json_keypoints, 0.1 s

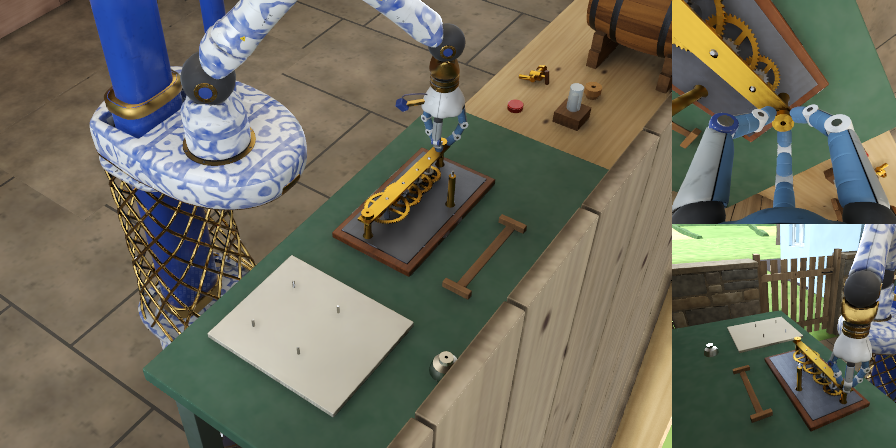R 446 296 906, 0 1 -100, -31 95 1, 18, tips 0 -18 146, 14 8 146, -14 9 146. Base. Camera 1177 -971 2094, -45 55 -70, 79 61 -4
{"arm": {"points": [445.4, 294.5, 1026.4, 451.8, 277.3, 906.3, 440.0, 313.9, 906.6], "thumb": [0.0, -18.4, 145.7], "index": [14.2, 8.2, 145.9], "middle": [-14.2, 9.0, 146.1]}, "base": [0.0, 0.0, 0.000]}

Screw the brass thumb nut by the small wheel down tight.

{"arm": {"points": [445.0, 294.6, 1027.1, 443.5, 283.0, 907.1, 447.5, 306.7, 907.1], "thumb": [0.0, 6.3, 131.6], "index": [-15.7, -9.1, 123.5], "middle": [15.9, -10.0, 122.1]}, "base": [-0.1, 0.0, 0.000]}
